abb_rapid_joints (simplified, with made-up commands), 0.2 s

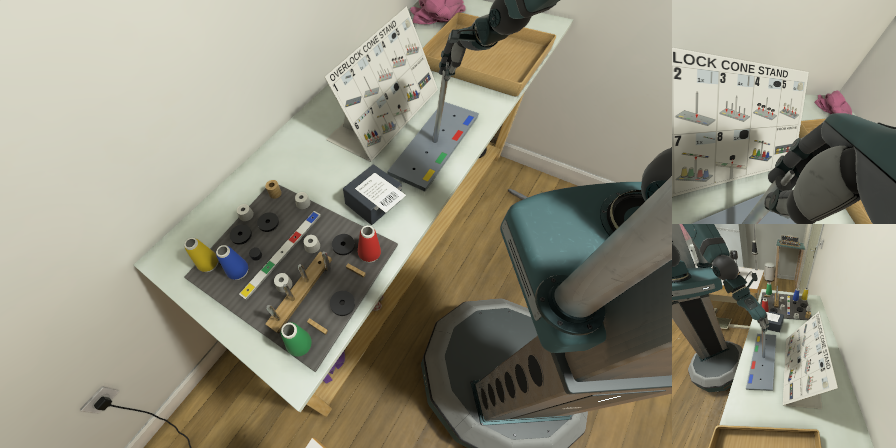R joints -19 23 118 0 25, 571 209 1056, 0 27 -96, 100 -1 0, 8, tips 12 36 124, 21 57 125, 4 59 125. Torso joints 719. Base. Camera -231 465 1636, 55 7 -83, -5 -99 -11
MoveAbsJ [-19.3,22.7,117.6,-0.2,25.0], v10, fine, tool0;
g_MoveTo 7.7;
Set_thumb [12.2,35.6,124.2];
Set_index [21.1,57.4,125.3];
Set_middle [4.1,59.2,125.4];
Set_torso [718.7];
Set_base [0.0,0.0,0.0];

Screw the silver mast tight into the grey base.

MoveAbsJ [-19.1,22.5,118.6,-1.6,28.7], v30, fine, tool0;
g_MoveTo 0.0;
Set_thumb [21.2,57.6,116.2];
Set_index [20.4,44.8,119.6];
Set_middle [4.7,50.4,122.2];
Set_base [0.1,0.0,0.0];
